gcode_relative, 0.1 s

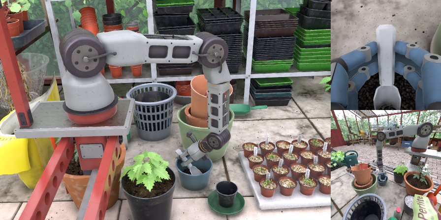R 609 -299 308, 44 56 -71, 80 -60 2, 19, tips 19 -17 146, 18 19 146, -18 19 146, -18 -17 146. Base. Camera -613 -281 1200, 89 4 -46, 2 -100 -5

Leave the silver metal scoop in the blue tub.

G91 G1 X0.0 Y0.0 Z0.0 A0.0 B0.0 C0.0 S13.7
M100 (thumb) 0.0 -8.1 2.0
M100 (index) 0.0 11.1 4.0
M100 (middle) 0.0 11.1 4.0
M100 (ring) 0.0 -10.1 4.1
